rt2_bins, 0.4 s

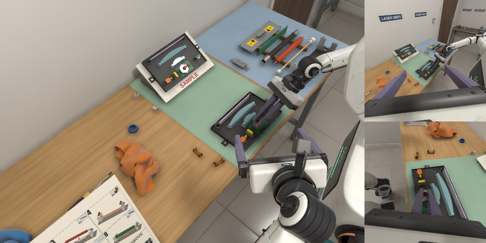R 401 -228 49, 32 54 -78, 87 -50 1, 14. L 307 75 391, 44 -75 -50, -82 -56 13, 128. Base. Camera 259 492 963, 34 -49 -80, -84 -54 -2

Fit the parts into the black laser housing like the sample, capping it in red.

0 128 127 128 128 129 128 198 128 128 128 128 128 128 0 128 128 128
